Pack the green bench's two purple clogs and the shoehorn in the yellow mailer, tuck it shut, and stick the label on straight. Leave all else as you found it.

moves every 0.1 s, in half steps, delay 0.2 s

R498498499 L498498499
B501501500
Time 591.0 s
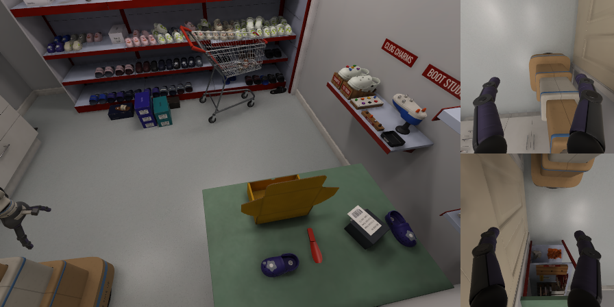C549 R307694247500600500490500599126t500426646i500574647e246656224 L303697328500600500510500401126t500575646i500426647e240653347

B503503500
B506506500
B509509499
R499496504 L499498504 B512512499
B515514499
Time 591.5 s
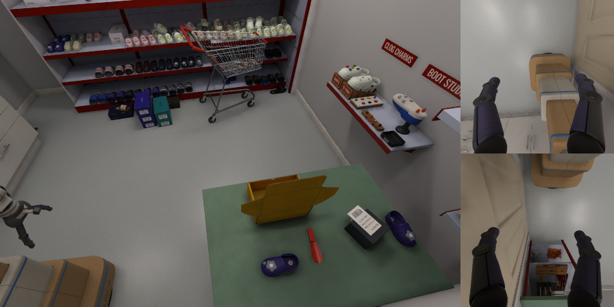C549 R308694249500600500490500599126t500426646i500574647e247656225 L305697329500600500510500401126t500575646i500426647e241653348

B518517499
B521520499
B524524498
B527526498
B530529498
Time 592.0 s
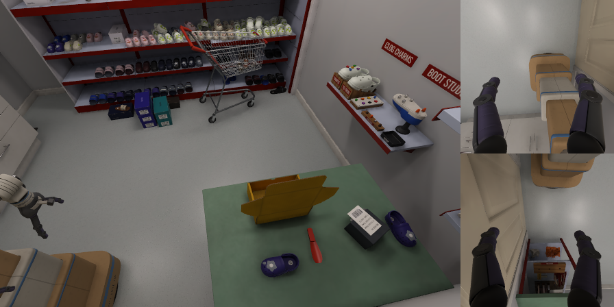C549 R316694258500600500490500599126t500426646i500574647e255656234 L313697338500600500510500400126t500575646i500426647e249653357

B532531498
B534533498
B536535498
B539537497
B540538497
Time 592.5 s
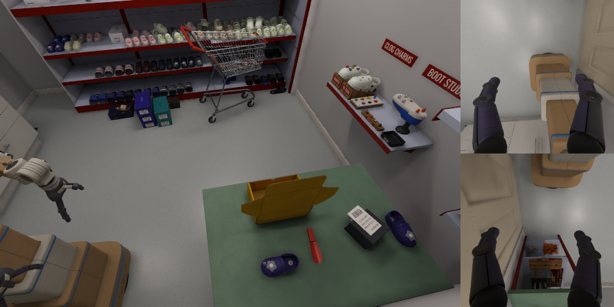C549 R331694275500600500491500600126t500426646i500574647e268656251 L328697355500600500509500400126t500575646i500426647e263653373

B543542497
B544543497
B546544497
B547545497
B548547497
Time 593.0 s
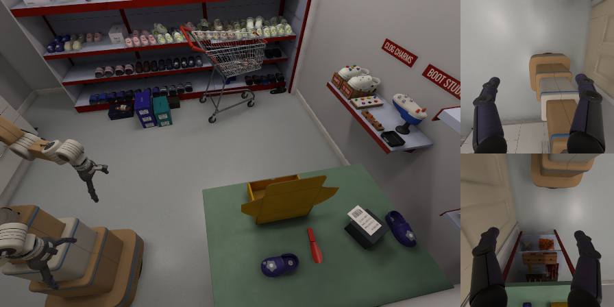C549 R351694297500600500492500600126t500426646i500574647e287656273 L349697378500600500508500400126t500575646i500426647e284653396

B549548497
B550548497
B551548497
B552550497
B551550497
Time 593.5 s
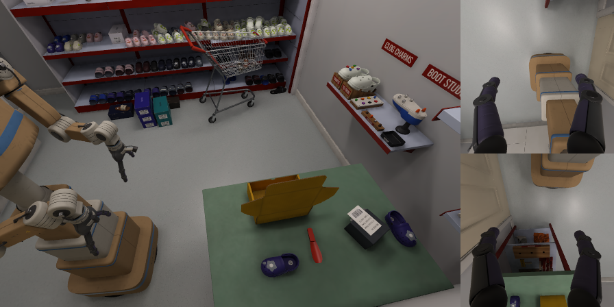C549 R374694323500600500493500600126t500426646i500574647e310656299 L373697403500600500507500400126t500575646i500426647e308653422

B551550496
B552550496
B552550497
B552550497
B551549497
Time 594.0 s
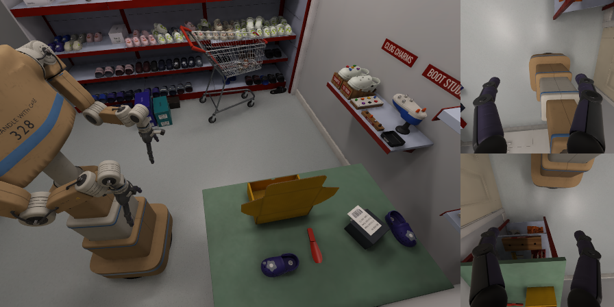C549 R398694349500600500494500600126t500426646i500574647e334656326 L399697430500600500505500400126t500575646i500426647e334653449

B549548497
B547546497
B546544497
B546544497
B544543497
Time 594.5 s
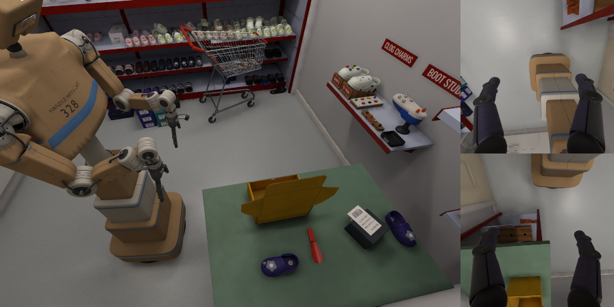C549 R423694375500600500495500600126t500426646i500574647e359656353 L424697456500600500504500400126t500575646i500426647e359653476

B542540497
B540538497
B538537497
B536536498
B534533498
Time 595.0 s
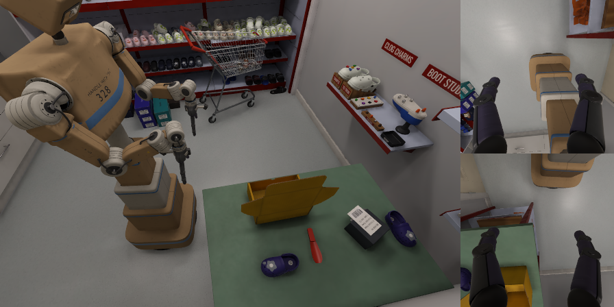C549 R444694396500600500496500600126t500426646i500574647e380656375 L446697477500600500503500400126t500575646i500426647e382653498

B532530498
B528527498
B525525498
B523523498
B521520499
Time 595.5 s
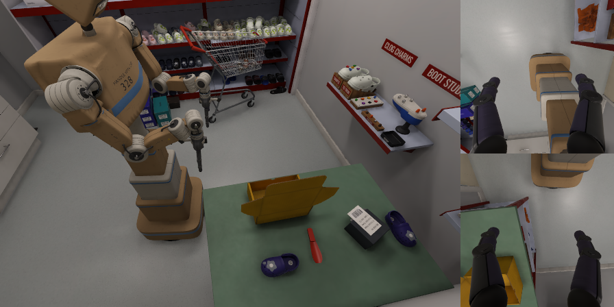C549 R460694413500600500497500600126t500426646i500574647e396656392 L463697493500600500503500400126t500575646i500426647e399653515

B518517499
B515514499
B511511499
B508508500
B505505500
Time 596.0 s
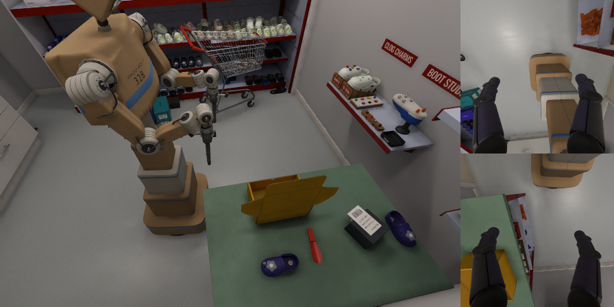C549 R469694422500600500498500600126t500426646i500574647e406656403 L472697502500600500502500400126t500575646i500426647e410653525

hold
B504501499
B509501499
B515502499
B522504499
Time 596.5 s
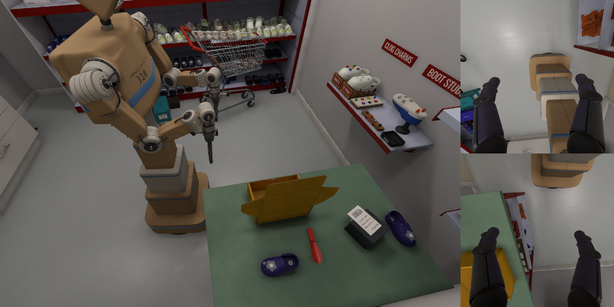C549 R471693423500600500498500600126t500426646i500574647e409656405 L474697504500600500502500400126t500575646i500426647e412653528

B528505498
B533505497
B538506497
B542507497
B544507497
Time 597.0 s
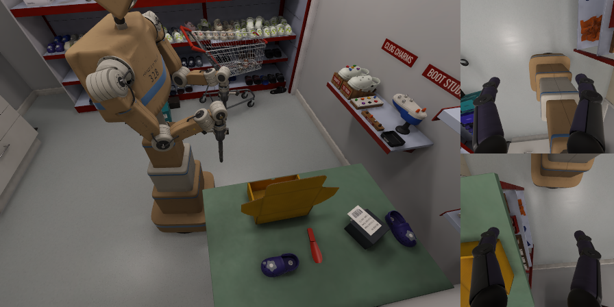C549 R485694425500600500499500600126t500426646i500574647e421655407 L489697506500600500501500400126t500575646i500426647e426653530

B545507497
B546508497
B546508496
B543507496
B541506497
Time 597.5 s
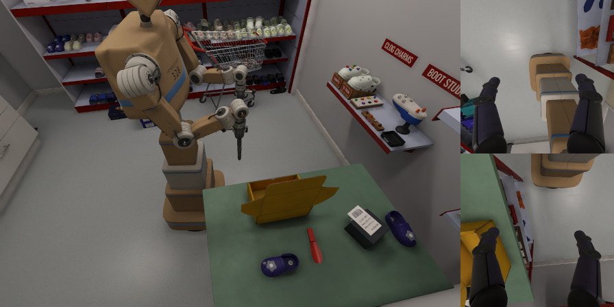C549 R508694428500600500500500600126t500426646i500574647e443656411 L513697509500600500500500400126t500575646i500426647e449653534

B537506498
B531505498
B526504498
B520503498
B513502499
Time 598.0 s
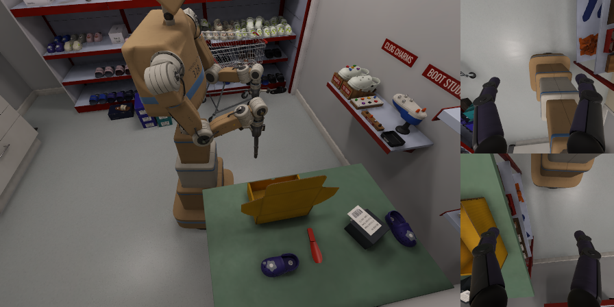C549 R527694430500600500501500600126t500426646i500574647e463656414 L533697511500600500499500400126t500575646i500426647e470653537

hold
hold
hold
hold
hold
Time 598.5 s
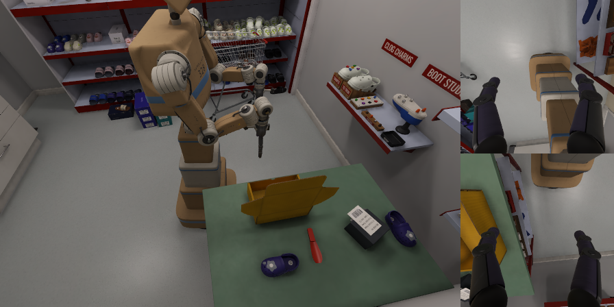C549 R531694431500600500501500600126t500426646i500574647e468656415 L537697511500600500499500400126t500575646i500426647e476653537

R508490490496502494500t500503500i500497500 L501498504501506496500
R516480480490502486500t500512500i500488500 L497498508506514489500
R524468468483504475500t500512500 L496500511510522484500
R533458454480506467500t500510499i500490499 L498500516514528479500
R545446439475506457500t500507500i500490500 L500498519518536474500
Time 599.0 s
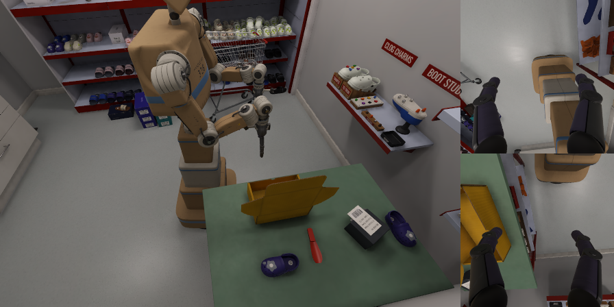C549 R534691428506600495502505600115t500434647i500565647e469656412 L537697512505600503492503400126t500575646i500426647e475654539

R554438430469506449500t500505500i500490500 L500500523523544470500
R556432424466502446500t500505500i500495500 L501500528528548469500
R558430421466498446500t500506500i500496500 L502498530530548470500
R558428419466494446500t500502501i500489500 L503494533530548470500
R555426417465490448500t500500499i500499500 L503490535530550470500
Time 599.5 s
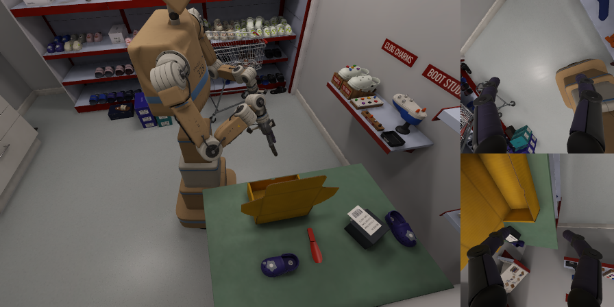C549 R549676410546583470513528595091t500445646i500553647e473652389 L539697518533593516460529413126t500575646i500426647e472655555

R550424414463486453500t500501500i500497500 L502486541530552470500
R541428415465484462500i500504500 L504482544528550474500
R535430413471486473500 L507474547526550480500
R531432413481490481500t500501500 L509466546524550485500
R524432407495494490500 L514456545522554491500
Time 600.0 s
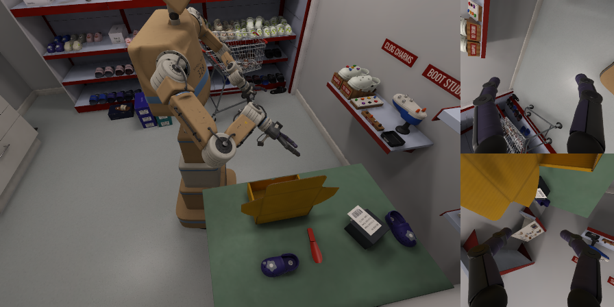C549 R563656387579543456519550584085t500448646i500549647e486621357 L541694529564575518440562450126t500575646i500426647e484640581

R521430397510500495500e472380454 L516446546522558497500e539368558
R516430389527506503500e443410452 L514432543521560505500e510378563
R511434385539510510500e428448458 L513424536520560509500e473402565
R501442382546514518500e434466470 L508414526523560514500
R494450379548516525500e455466482 L505404517526560518500
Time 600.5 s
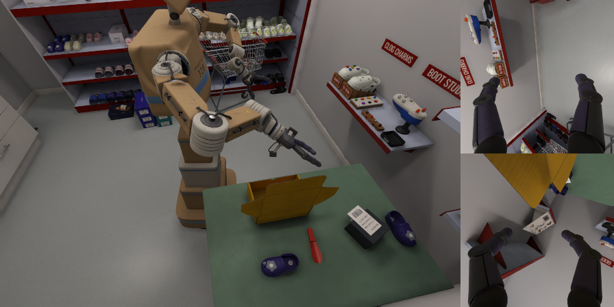C549 R570639361581542460521543588086t500449646i500551647e482590344 L545680540570571497429570498126t500575646i500426647e496608597

R479466380546516533500 L501396509529556521500
R462486385537512539500 L496392499530554523500
R440506392525502543500 L489382490533554526500
R426526404513490543500 L482382485532552528500e525394460
R417540416502480541500 L479384480529550527500e517386451
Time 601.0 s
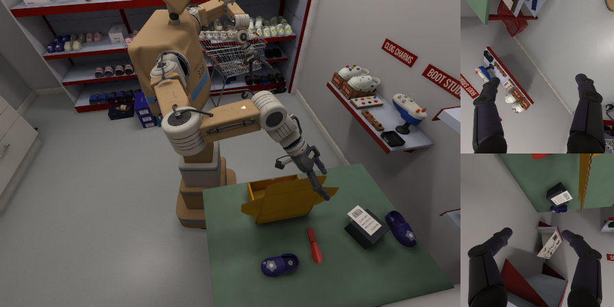C549 R565632329560575473525514596086t500449646i500551647e469582339 L544655542551585483431552551126t500575646i500426647e493584604

R412550425497474539500 L480388478527548526500e510380440
R416550437494472534500 L481402481521542524500e501390437
R426546446494472530500 L484418484515536522500e493406440
R441534462496476524500 L488438487511528517500e495432449
R459522477497484516500 L493456491509520512500e498454459
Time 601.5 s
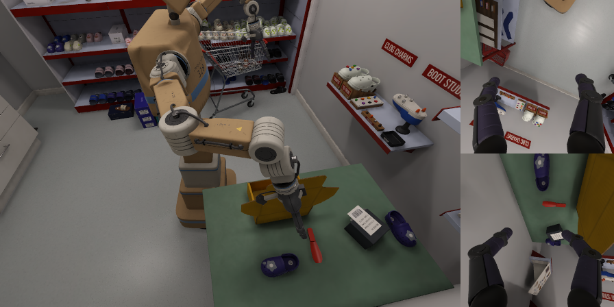C549 R543644308536592483500518598086t500449646i500551647e468581338 L538629538523597489450522584126t500575646i500426647e495556593

R476510489497492509500 L495476496504512506500
R488502498499496504500
hold
R497496503
hold
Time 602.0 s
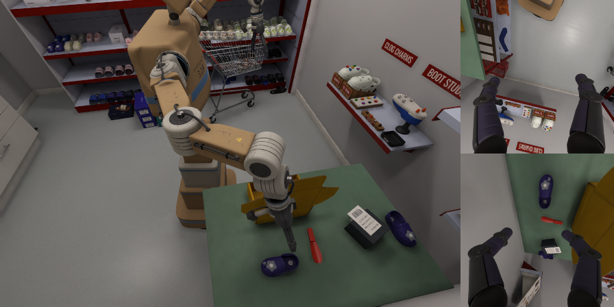C549 R536649303528595486487519597086t500449646i500551647e470581339 L537622536515599491460514591126t500575646i500426647e493545586

hold
L497496503
R496494505
L496496505
hold
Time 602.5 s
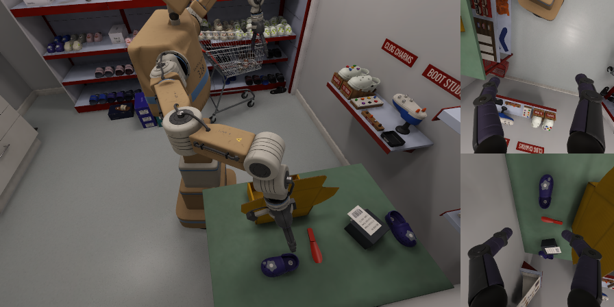C549 R536649303528595485487519597086t500449646i500551647e470581339 L537622536515599491460514591126t500575646i500426647e493545586

hold
R497496503
R497498503 L497500501
R497506503e506510502 L497508501e511520498
R497516503e508524503 L497518503e515538501
R497526503e508536503 L497528503e515552501
R496534505e508544503 L497536503e515558499
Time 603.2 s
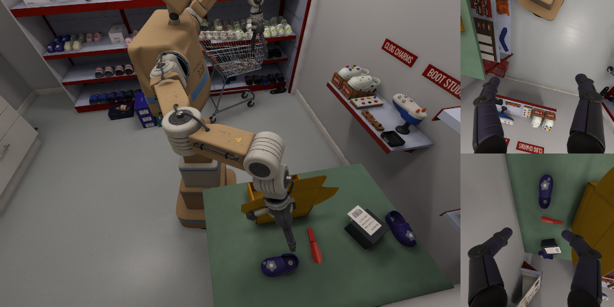C549 R536650303528595485487519597086t500449646i500551647e469582339 L537622536515598491460514591126t500575646i500426647e494547586

R496544505e508550503 L497546503e517564500
R497548503e506550502 L497550503e517564500
R497544503e506548502 L496546501e513560498
R497542503e506548502 L497544503e511556498
R497538503e508544503 L497540503e508548496
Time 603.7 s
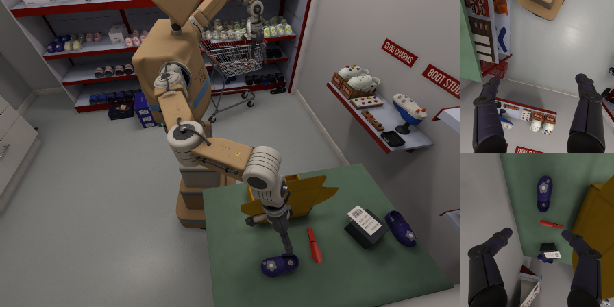C549 R536661304528595485487519597086t500449646i500551647e470593339 L537633537515599491460514591126t500575646i500426647e497562587

R497536503e508544503 L497538503e506544496
R497534503e508542503 L497536501e504542495
R497538503e508544503 L497540501e504544495
R497540503e508548503 L497542501e504546495
R497544503e508550503 L497544503e503546497
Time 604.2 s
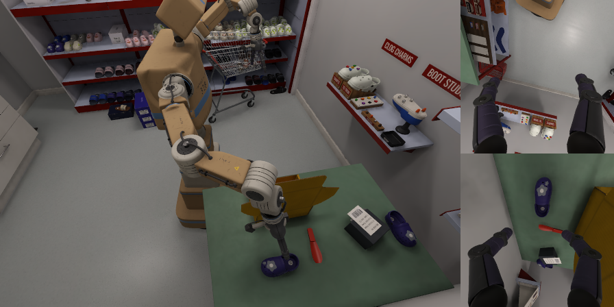C549 R536672304528595485487519597086t500449646i500551647e470605339 L537645537515598491460514591126t500575646i500426647e498575588

R497540503e508546503 L497540503e503544497
R497540503e508546503 L497542503e503544497
R497538503e508546503 L497542503e504544495
R497540503e508548503 L497542503e504544495
R497542503e508548503 L497542501e504546495
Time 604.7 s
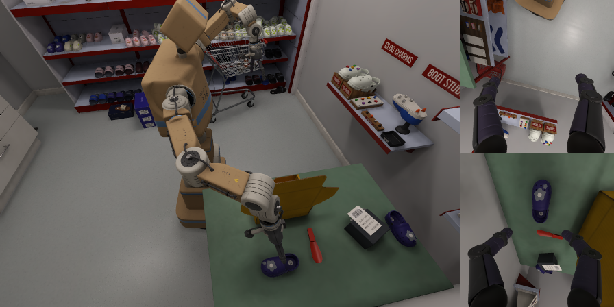C549 R536684304528595485487519597086t500449646i500551647e470618339 L537656537515598491460514591126t500575646i500426647e498587588

R499540504e508548503 L497542501e506544496
R499538504e508546503 L497542503e505542498
R497536503e506540502 L497538503e503538497
R497536503e506542502 L497538503e503540497
R497534503e506542502 L497536501e504540495
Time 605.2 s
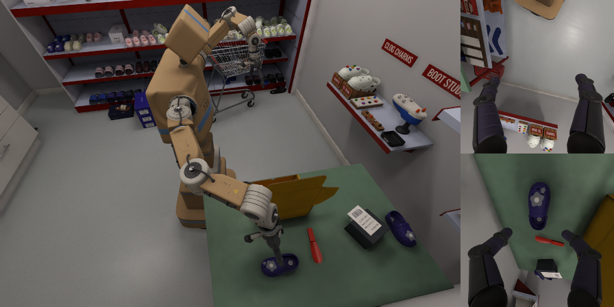C549 R536695304528595485487519597086t500449646i500551647e470630339 L537668536515598491460514591126t500575646i500426647e499598588

R497540503e506544502 L497540501e506542496
R497536503e506540502 L497538501e503540497
R497528503e508538503 L497530503e501536496
R497520503e508534503 L497522503e501532496
R497512503e508520503 L497512503e502520494
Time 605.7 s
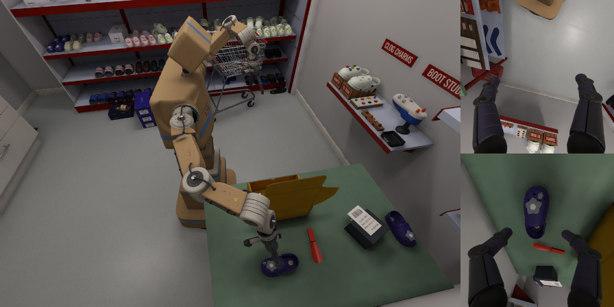C549 R535706304528595485487519597086t500449646i500551647e470641338 L537679536515598491460514591126t500575646i500426647e499609588

hold
R499496502
hold
hold
L499500502
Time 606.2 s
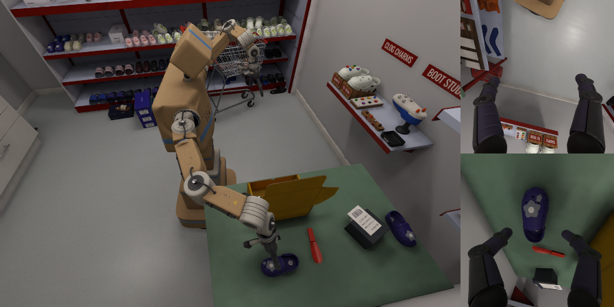C549 R535709303528595485487519597086t500449646i500551647e470646338 L536682537515598491460514591126t500575646i500426647e498613588

R497504501
R501524496500496500500
R506544489500494500500
R511554487498494499500
R511558487498494499500
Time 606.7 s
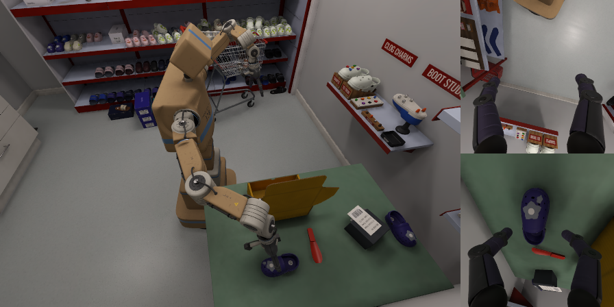C549 R536713303528595486485519597086t500449646i500551647e471647339 L537682537515598491460514591126t500575646i500426647e499613588

R512556491
R511548493
R508534496
R504520499
R501506503
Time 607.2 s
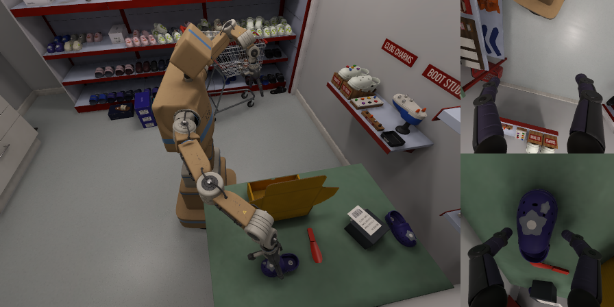C549 R540728299528595487482519597086t500449646i500551647e478652342 L537682537515598491460514591126t500575646i500426647e499613588

hold
hold
Rt500509500i500492500
Rt500512500i500489500
Rt500510500i500489500
Rt500506500i500488500
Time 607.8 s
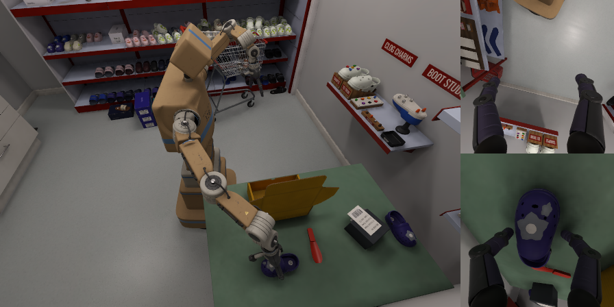C549 R541730299529595487482519597077t500454646i500547647e480653343 L537682537515598491460514591126t500575646i500426647e499613588

Rt500491500i500488500
Rt500499499i500492499
Rt500508499i500489498
Rt500518498i500487497
Ri500485496
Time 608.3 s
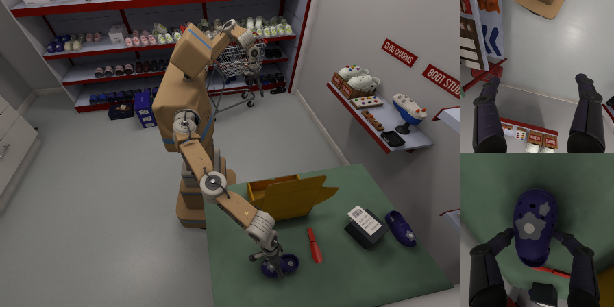C549 R541730299529595486483519597062t500455646i500534647e480653343 L537682537515598491460514591126t500575646i500426647e499613588

Rt500517498i500481496
Ri500480496
hold
Rt500514498
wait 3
R498496506
hold
hold
R494474504
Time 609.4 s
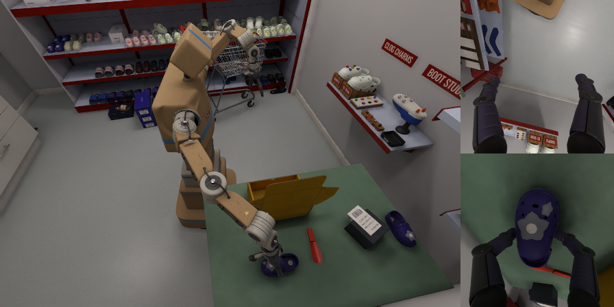C549 R541730299529595487482519597060t500459646i500535647e480653343 L537682537515598491460514591126t500575646i500426647e499613588

R494450506501502498500
R505430510507510492500t500515498
R523420514514520486500
R542410519521528478500
R553402525527532471500
